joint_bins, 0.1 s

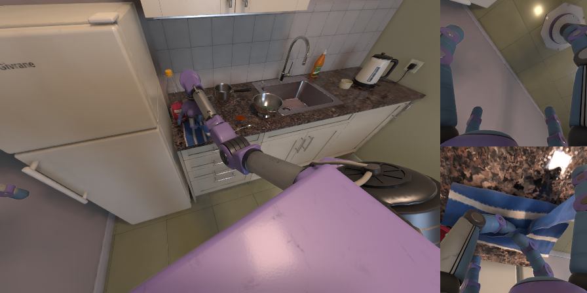R joints 51 0 59 57 -143 -80, 736 -256 42, 0 0 -100, -72 69 0, 0, tips 0 -9 163, 121 0 176, 2 7 161, -116 0 177. L joints -1 137 118 -70 81 -93, 444 406 289, 0 0 -100, 0 -100 0, 195, tips 0 110 179, 110 0 179, 0 -110 179, -110 0 179. Camera 88 -39 617, 57 -33 -75, -50 -87 0

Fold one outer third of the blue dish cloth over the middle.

128 128 128 128 128 131 0 128 128 128 128 128 128 128 128 128 128 128 128 128 128 128 128 128 128 255 128 128 128 128 128 128 128 128 128 128 128 128
